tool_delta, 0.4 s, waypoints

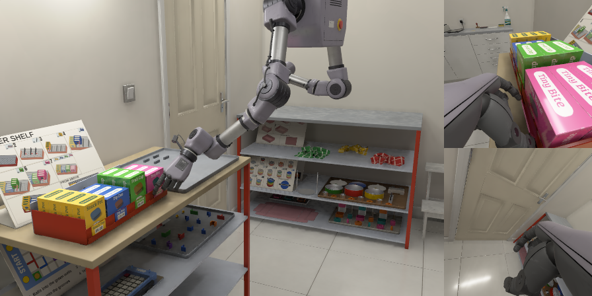R 268 339 2247, 0 100 0, -42 0 91, 31, tips 15 15 124, 23 77 125, 5 43 74, -11 40 66, -27 38 59. L -221 507 1419, -48 86 20, 29 -6 95, 45, tips 15 -5 125, 24 -87 126, 5 -43 74, -11 -40 65, -27 -38 59. Base. Camera 558, 0 25 97, 100 1 0

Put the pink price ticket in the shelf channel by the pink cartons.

R500500500500500500501t500500500i500500500m500500500r500500500l500500500 L497484499499499501501t500500500i500500500m500500500r500500500l500500501 B500500500
